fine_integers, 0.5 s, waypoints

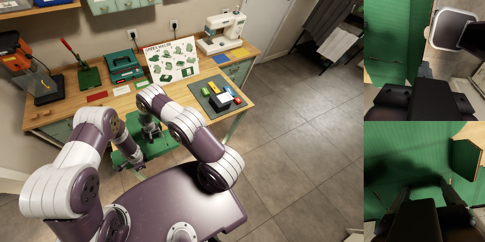R 454 -36 15, 0 0 -100, -1 -100 0, 80. L 298 78 46, -2 1 -100, -100 0 2, 0. Base. Camera 1 -29 866, 49 -23 -84, -43 -90 0
45375,-3621,1486,31405,-140,-17,8028,29819,7787,4582,22149,-22256,-342,0,0,0,0

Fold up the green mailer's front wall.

45125,-3687,858,31477,-125,-170,8035,35501,7537,5378,22163,-22246,-245,0,-19,-44,5
